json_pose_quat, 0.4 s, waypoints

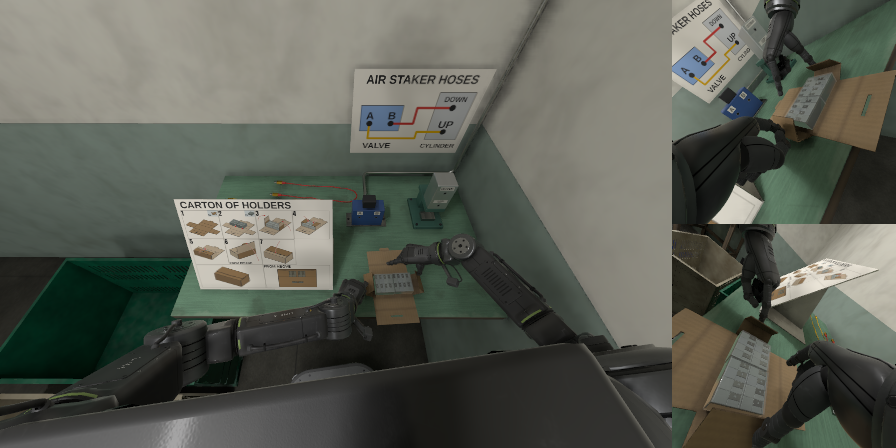R 411 -261 51, 5 11 -99, 41 90 12, 61, tips 12 -11 103, 13 88 104, 5 36 63, -8 34 56, -18 33 50. L 339 -96 38, 8 -4 -100, -83 55 -9, 0, tips 28 -66 79, 24 -92 102, 4 -34 54, -8 -32 49, -18 -32 46. Base. Camera 124 -11 739, 57 -7 -82, -12 -99 0
{"right": {"position": [0.411, -0.261, 0.051], "rotation": [0.015, 0.212, 0.975, 0.059], "gripper": 0.061, "thumb": [0.012, -0.011, 0.103], "index": [0.013, 0.088, 0.104], "middle": [0.005, 0.036, 0.063], "ring": [-0.008, 0.034, 0.056], "little": [-0.018, 0.033, 0.050]}, "left": {"position": [0.339, -0.096, 0.038], "rotation": [0.024, -0.473, 0.880, -0.038], "gripper": 0.000, "thumb": [0.028, -0.066, 0.079], "index": [0.024, -0.092, 0.102], "middle": [0.004, -0.034, 0.054], "ring": [-0.008, -0.032, 0.049], "little": [-0.018, -0.032, 0.046]}, "base": [0.000, 0.000, 0.000]}

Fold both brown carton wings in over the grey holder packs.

{"right": {"position": [0.413, -0.240, 0.059], "rotation": [0.014, 0.212, 0.975, 0.061], "gripper": 0.058, "thumb": [0.013, -0.008, 0.104], "index": [0.013, 0.089, 0.104], "middle": [0.006, 0.036, 0.063], "ring": [-0.008, 0.034, 0.055]}, "left": {"position": [0.337, -0.117, 0.046], "rotation": [0.024, -0.472, 0.880, -0.039], "thumb": [0.028, -0.065, 0.079], "index": [0.025, -0.093, 0.101]}}
